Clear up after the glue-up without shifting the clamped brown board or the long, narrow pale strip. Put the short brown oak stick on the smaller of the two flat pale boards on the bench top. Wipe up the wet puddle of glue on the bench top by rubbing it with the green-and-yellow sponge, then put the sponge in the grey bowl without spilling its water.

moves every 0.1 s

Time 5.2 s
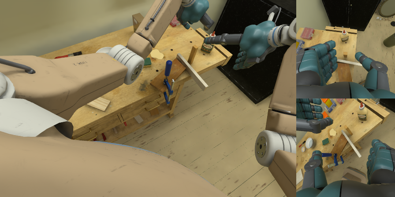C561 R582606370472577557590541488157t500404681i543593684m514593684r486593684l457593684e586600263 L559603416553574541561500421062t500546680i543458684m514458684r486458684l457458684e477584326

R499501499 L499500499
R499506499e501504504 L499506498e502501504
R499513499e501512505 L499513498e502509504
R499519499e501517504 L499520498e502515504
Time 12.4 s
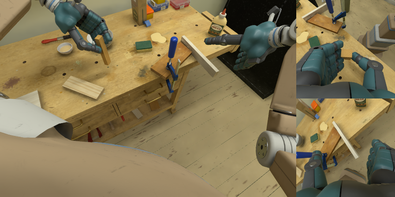C561 R583606369472577557590541488157t500404681i543593684m514593684r486593684l457593684e588600263 L441603375564574481470501405022t500530679i543483683m514483683r486483683l457483683e376564310

L453499470499510501500
L453499470500511500500
L452499469500510500500
L453500469500509501500
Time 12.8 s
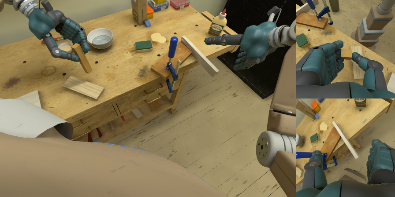C561 R583606369472577557590541488157t500404681i543593684m514593684r486593684l457593684e588600263 L421604362561574471456501410022t500530679i543483683m514483683r486483683l457483683e366550300

L456504470499510501500
L461509473499511500500
L473513481499509500500
L486515489500508501500
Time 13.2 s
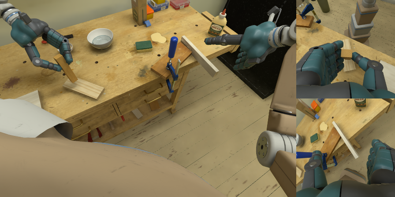C560 R583606370472577557590541488157t500404681i543593684m514593684r486593684l457593684e588599263 L407608354557574464446501416022t500530679i543483683m514483683r486483683l457483683e363544296

L496510495500505501500
hold
hold
hold
